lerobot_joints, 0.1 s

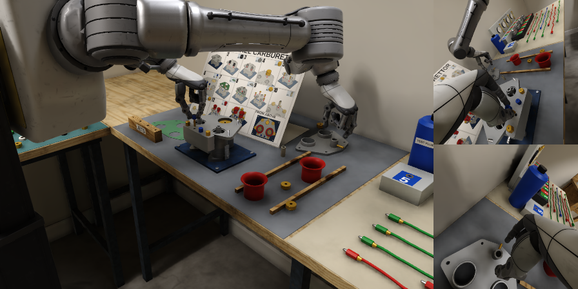R joints 73 49 -89 74 73 -86 144, 741 -381 69, 8 18 -98, -15 -97 -19, 35, tips 13 16 134, 16 86 136, 6 47 80, -11 43 71. L joints 104 34 -124 133 9 -44 112, 431 -76 142, 3 -5 -100, -57 82 -6, 1, tips 16 -38 134, 17 -61 135, 7 -49 68, -11 -47 60. Torso joints 761. Base. Camera -285 -764 537, 68 58 -45, 64 -77 -2
{"right_j1.pos": 73.1, "right_j2.pos": 49.3, "right_j3.pos": -88.8, "right_j4.pos": 73.9, "right_j5.pos": 72.7, "right_j6.pos": -85.6, "right_j7.pos": 143.7, "right_grip.pos": 33, "right_thumb_x.pos": 12.8, "right_thumb_y.pos": 15.5, "right_thumb_z.pos": 134.1, "right_index_x.pos": 16.0, "right_index_y.pos": 86.0, "right_index_z.pos": 135.7, "right_middle_x.pos": 6.4, "right_middle_y.pos": 46.8, "right_middle_z.pos": 80.0, "right_ring_x.pos": -10.9, "right_ring_y.pos": 43.4, "right_ring_z.pos": 71.2, "left_j1.pos": 103.5, "left_j2.pos": 33.5, "left_j3.pos": -123.6, "left_j4.pos": 133.0, "left_j5.pos": 8.6, "left_j6.pos": -44.0, "left_j7.pos": 111.8, "left_grip.pos": 1, "left_thumb_x.pos": 16.4, "left_thumb_y.pos": -37.7, "left_thumb_z.pos": 134.0, "left_index_x.pos": 17.3, "left_index_y.pos": -61.1, "left_index_z.pos": 135.1, "left_middle_x.pos": 7.3, "left_middle_y.pos": -49.0, "left_middle_z.pos": 67.5, "left_ring_x.pos": -10.7, "left_ring_y.pos": -47.1, "left_ring_z.pos": 60.1, "t1.pos": 761.0, "forward.pos": 0.0, "left.pos": 0.0, "turn_left.pos": 0.0}

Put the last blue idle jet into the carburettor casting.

{"right_j1.pos": 73.1, "right_j2.pos": 49.2, "right_j3.pos": -88.8, "right_j4.pos": 73.8, "right_j5.pos": 72.7, "right_j6.pos": -85.6, "right_j7.pos": 143.7, "right_grip.pos": 34, "right_thumb_x.pos": 13.1, "right_thumb_y.pos": 15.5, "right_thumb_z.pos": 134.2, "right_index_x.pos": 16.0, "right_index_y.pos": 86.1, "right_index_z.pos": 135.7, "right_middle_x.pos": 6.3, "right_middle_y.pos": 46.9, "right_middle_z.pos": 79.4, "right_ring_x.pos": -10.9, "right_ring_y.pos": 43.4, "right_ring_z.pos": 71.3, "left_j1.pos": 103.5, "left_j2.pos": 33.6, "left_j3.pos": -123.6, "left_j4.pos": 133.0, "left_j5.pos": 8.5, "left_j6.pos": -44.0, "left_j7.pos": 111.8, "left_grip.pos": 0, "left_thumb_x.pos": 16.5, "left_thumb_y.pos": -51.7, "left_thumb_z.pos": 129.4, "left_index_x.pos": 19.1, "left_index_y.pos": -48.7, "left_index_z.pos": 130.4, "left_middle_x.pos": 7.2, "left_middle_y.pos": -48.4, "left_middle_z.pos": 67.8, "left_ring_x.pos": -10.6, "left_ring_y.pos": -46.4, "left_ring_z.pos": 60.2, "t1.pos": 761.0, "forward.pos": 0.0, "left.pos": 0.0, "turn_left.pos": 0.0}
